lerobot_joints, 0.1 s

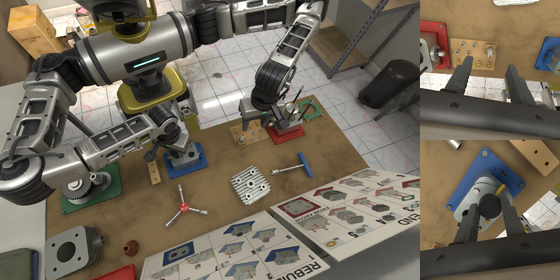R joints 98 20 -104 125 -91 77 -30, 288 -29 99, 0 0 -100, -73 -69 0, 32. L joints 116 59 -108 122 104 -87 -135, 362 226 192, 0 0 -100, -27 -96 0, 50. Torso joints 388. Base. Camera 590 -49 736, -40 21 -89, 47 88 -1
{"right_j1.pos": 97.7, "right_j2.pos": 20.0, "right_j3.pos": -103.9, "right_j4.pos": 124.6, "right_j5.pos": -90.6, "right_j6.pos": 76.6, "right_j7.pos": -29.6, "right_grip.pos": 30, "left_j1.pos": 116.4, "left_j2.pos": 58.7, "left_j3.pos": -108.3, "left_j4.pos": 122.1, "left_j5.pos": 103.9, "left_j6.pos": -87.2, "left_j7.pos": -134.6, "left_grip.pos": 46, "t1.pos": 387.7, "forward.pos": 0.0, "left.pos": 0.0, "turn_left.pos": 0.0}

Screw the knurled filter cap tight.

{"right_j1.pos": 97.1, "right_j2.pos": 20.1, "right_j3.pos": -103.4, "right_j4.pos": 124.5, "right_j5.pos": -90.8, "right_j6.pos": 77.3, "right_j7.pos": -0.6, "right_grip.pos": 1, "left_j1.pos": 116.4, "left_j2.pos": 58.8, "left_j3.pos": -108.3, "left_j4.pos": 122.1, "left_j5.pos": 103.9, "left_j6.pos": -87.2, "left_j7.pos": -134.6, "left_grip.pos": 46, "t1.pos": 387.7, "forward.pos": 0.0, "left.pos": -0.1, "turn_left.pos": 0.0}
